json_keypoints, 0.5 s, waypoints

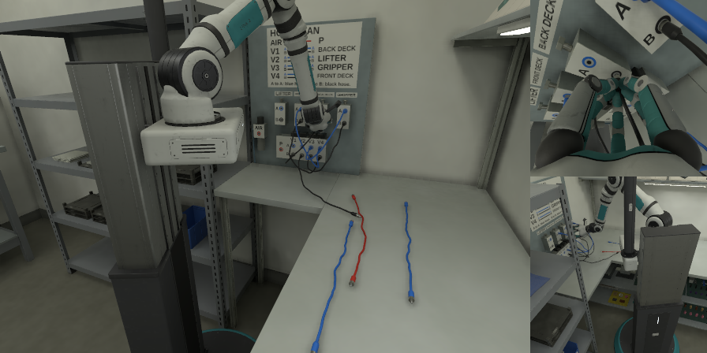R 484 574 269, 30 89 -33, -38 -21 -90, 9, tips 0 -13 147, 12 -4 147, 8 9 146, -8 9 146, -12 -4 147. Base. Camera 224 -713 530, 1 93 -37, 100 -2 -2
{"arm": {"points": [447.7, 466.2, 308.3, 489.3, 576.6, 281.9, 478.2, 570.6, 255.4], "thumb": [0.0, -13.5, 146.9], "index": [12.5, -4.4, 146.6], "middle": [7.8, 9.3, 146.4], "ring": [-8.5, 9.3, 146.4], "little": [-12.0, -4.3, 146.7]}, "base": [0.0, 0.0, 0.000]}

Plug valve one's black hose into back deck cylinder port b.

{"arm": {"points": [453.6, 482.7, 308.7, 493.5, 592.2, 278.3, 486.0, 588.1, 260.2], "thumb": [0.0, -13.1, 146.7], "index": [12.3, -3.7, 146.4], "middle": [-0.3, 10.4, 144.4], "ring": [1.6, 10.4, 144.1], "little": [-11.7, -3.5, 146.4]}, "base": [0.0, -0.1, 0.000]}
